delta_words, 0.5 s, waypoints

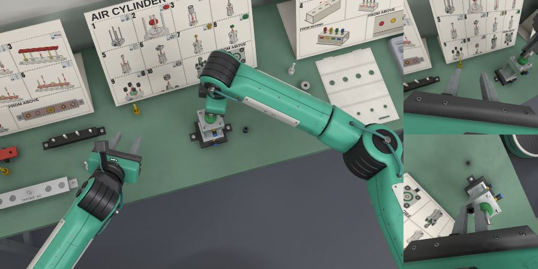R 34 1226 460, 0 100 1, -16 1 -99, 14. L -181 1182 357, 19 57 80, 97 1 -23, 38. Camera 1373, 0 95 30, 100 0 0

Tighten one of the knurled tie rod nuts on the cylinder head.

R up 6 away 2 ccw 10 open 15 L right 0
